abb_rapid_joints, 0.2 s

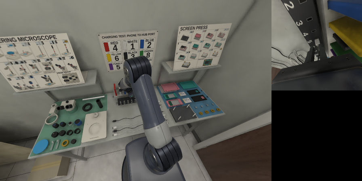R joints -15 51 85 -35 49 131, 552 29 83, 13 -41 -90, 99 1 14, 18. Torso joints 538. Base. Head -12 48. Camera 18 137 762, 65 -14 -74, -21 -98 0
MoveAbsJ [-14.7,51.0,84.7,-35.4,48.6,131.0], vmax, fine, tool0;
g_MoveTo 18.0;
Set_torso [538.2];
Set_base [0.0,0.0,0.0];
Set_head [-12.0,48.1];

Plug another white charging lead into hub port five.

MoveAbsJ [-14.5,52.3,83.9,-35.7,48.2,131.2], vmax, fine, tool0;
Set_base [0.1,-0.1,0.0];
Set_head [-12.1,48.1];
